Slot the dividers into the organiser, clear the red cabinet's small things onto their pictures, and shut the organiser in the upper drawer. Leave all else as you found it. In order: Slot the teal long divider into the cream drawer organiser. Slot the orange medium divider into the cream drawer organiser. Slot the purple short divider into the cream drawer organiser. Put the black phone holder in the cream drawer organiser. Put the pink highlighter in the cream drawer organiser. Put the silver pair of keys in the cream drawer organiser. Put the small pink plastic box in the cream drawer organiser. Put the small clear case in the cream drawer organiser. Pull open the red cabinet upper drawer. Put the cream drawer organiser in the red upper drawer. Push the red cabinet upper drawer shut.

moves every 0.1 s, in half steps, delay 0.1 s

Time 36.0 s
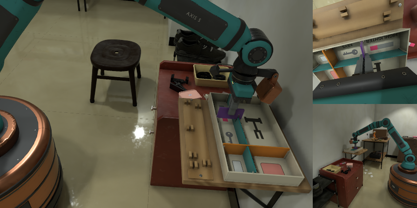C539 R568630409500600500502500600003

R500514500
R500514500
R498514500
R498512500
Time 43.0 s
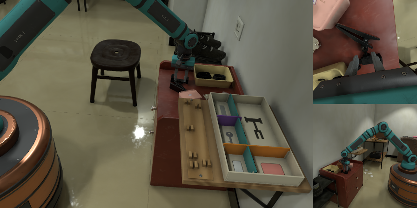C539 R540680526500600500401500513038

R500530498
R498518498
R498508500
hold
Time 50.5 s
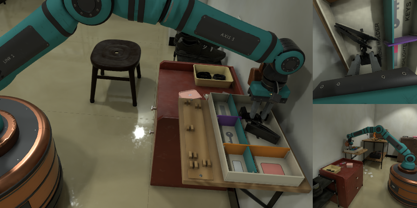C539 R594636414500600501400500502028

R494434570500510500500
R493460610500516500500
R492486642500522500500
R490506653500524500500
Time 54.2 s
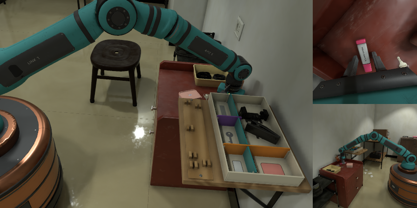C539 R591686478500600500411500546042

R500498500500502500460
R500496500500502500460
R500496500500500500473
hold
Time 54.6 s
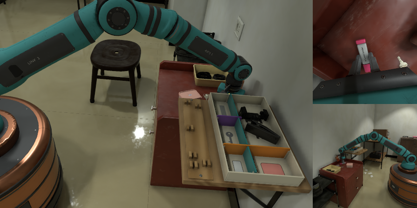C539 R591686478500600500412500547023

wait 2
R497478499
R497456499
R498426496
R497402495
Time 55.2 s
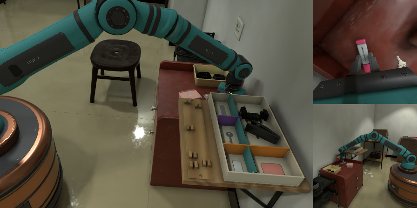C539 R591684478500600500411500546023

R494378488500494500500
R490360481500488500500
R485344472500482500500
R482340464500478500500
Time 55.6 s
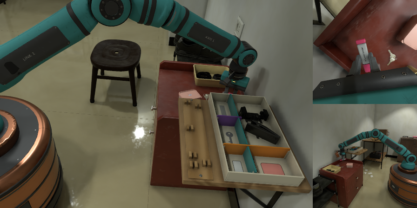C539 R590666476500600500410500544023

R479340455500476500500
R473344442500474500500
R463362420500474500500
R450384396500472500500
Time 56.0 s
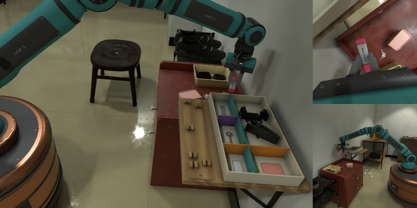C539 R587641470501600500405500532023

R440418374501472502500
R434448360500472502500
R433474355498476500500
R436490359498478500500
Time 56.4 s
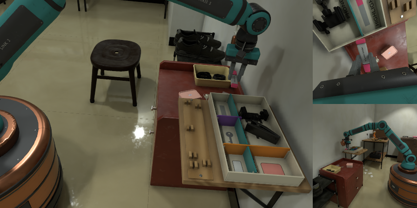C539 R579626451500600501401500516023

R441502377498480500500
R452512398500484500500
R467522430
R480526461500494500500
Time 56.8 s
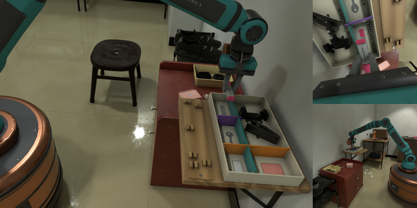C539 R569626430500600501400500505023

R491520482
hold
R498502498
hold
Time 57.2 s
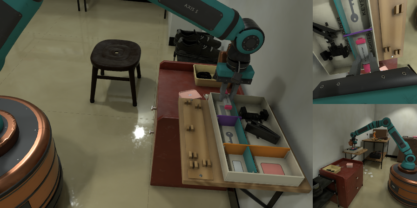C539 R567630426500600501400500502023

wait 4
R498498502
hold
hold
hold
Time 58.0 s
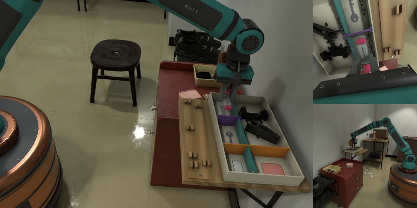C539 R567630425500600501400500502023

hold
R498508500
R500522500
R500540500
R500550500
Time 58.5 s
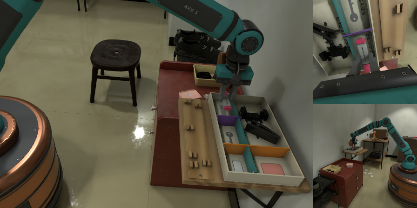C539 R567631426500600501400500502023

R498550500
R498546500
R498538500
R498528500
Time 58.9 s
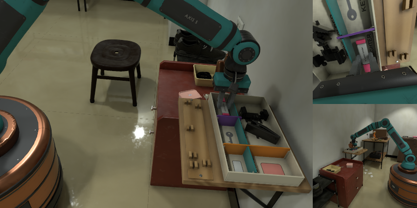C539 R567639426500600501400500502023

R498516500
R498506500500500500510
R498500500500500500506
hold
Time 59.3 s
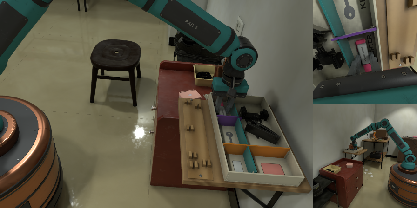C539 R567644426500600501400500502033

hold
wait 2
R498478500
R498456500
R500430498
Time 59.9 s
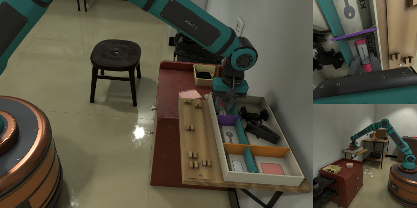C539 R567643426500600501400500502029

R500416502500502500500
R500416522500512500500
R501426550500524500500
R505448586500542500500
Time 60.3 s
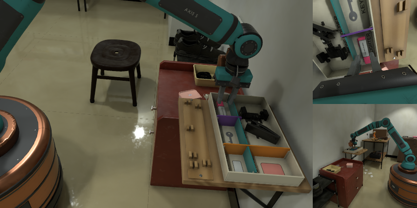C539 R567632426500600501400500504029

R506474614500556500500
R509500640500562500500
R509522654500560500500
R510546656500548500500
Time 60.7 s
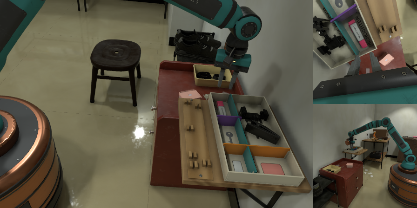C539 R568626443500600500405500530029

R511566651500536500506
R509584643502522499500
R508596636502512499508
R507604631
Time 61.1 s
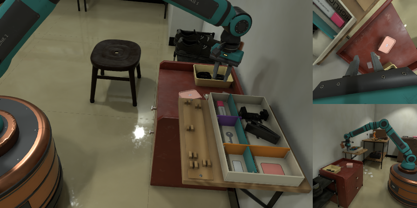C539 R570636468500600500415500552035

R507608628502502499505
R507608623
R508602616
R505592601
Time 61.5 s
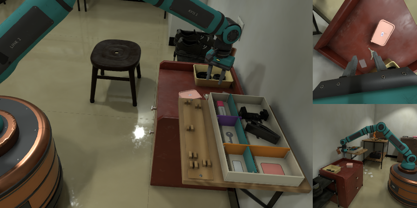C539 R572653489500600500416500554046

R504580583
R502564556
R502548532
R500528514
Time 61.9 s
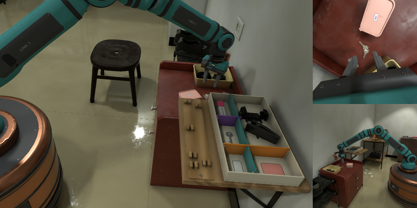C539 R573668504500600500416500554046

hold
hold
R499498498500500500500
hold
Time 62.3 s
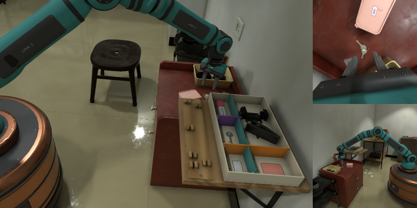C539 R573671506500600500416500554046

hold
R499514498
R499532498
R499552498
R499562498
